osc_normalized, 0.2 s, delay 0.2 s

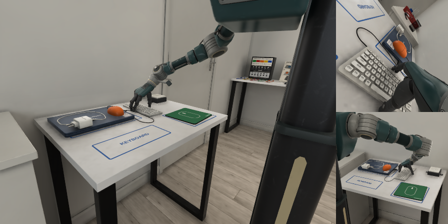R 581 -237 764, 21 -2 -98, 16 99 2, 96, tips 15 -12 123, 23 107 124, 6 107 125, -10 40 66, -22 39 60. Base. Camera -39 430 1027, 53 -80 -30, -82 -56 5

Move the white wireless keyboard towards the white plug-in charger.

[0.000, 0.000, 0.000, 0.000, 0.000, 0.000, -0.57, 0.000, 0.011, -0.002, -0.001, -0.061, 0.001, 0.000, -0.051, 0.000, 0.000, 0.000, 0.000, 0.000, 0.000, 0.000, 0.000, 0.000, 0.000]
